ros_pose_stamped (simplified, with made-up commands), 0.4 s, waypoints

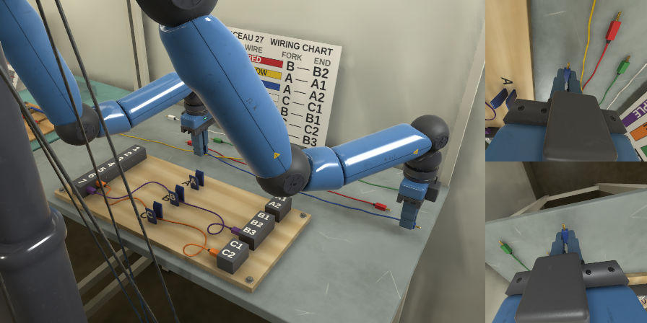R 477 -501 891, 2 -1 -100, -100 1 -2, 11. L 478 84 892, 2 -1 -100, 100 0 2, 11. Base. Camera -378 -611 1534, 71 46 -53, 54 -84 0
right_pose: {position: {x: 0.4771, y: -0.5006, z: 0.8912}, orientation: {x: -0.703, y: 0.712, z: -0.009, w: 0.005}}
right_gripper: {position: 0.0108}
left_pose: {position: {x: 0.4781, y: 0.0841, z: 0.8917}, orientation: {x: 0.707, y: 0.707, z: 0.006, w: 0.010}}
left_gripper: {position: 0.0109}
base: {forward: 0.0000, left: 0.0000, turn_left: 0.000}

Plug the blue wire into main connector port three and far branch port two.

right_pose: {position: {x: 0.4654, y: -0.4800, z: 0.9636}, orientation: {x: -0.702, y: 0.711, z: -0.025, w: 0.013}}
right_gripper: {position: 0.0000}
left_pose: {position: {x: 0.4660, y: 0.1041, z: 0.9637}, orientation: {x: 0.707, y: 0.706, z: 0.024, w: 0.029}}
left_gripper: {position: 0.0000}
base: {forward: 0.0001, left: 0.0001, turn_left: 0.000}
